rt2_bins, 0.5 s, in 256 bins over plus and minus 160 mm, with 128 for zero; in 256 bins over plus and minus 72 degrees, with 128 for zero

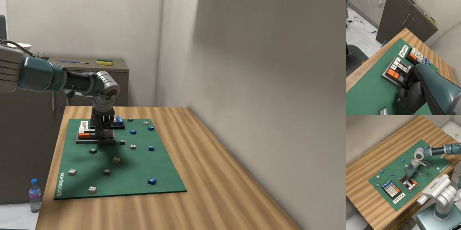R 466 -71 31, 0 -7 -100, -18 98 -6, 6, tips 17 31 106, 18 61 106, 6 43 74, -10 40 66, -22 40 59. Base. Camera 634 -1065 463, 8 95 -32, 99 -5 9

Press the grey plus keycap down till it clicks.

0 129 127 138 128 128 128 231 128 128 128 128 130 129 128 128 128 128 128 128 129 127 129 128 128 128
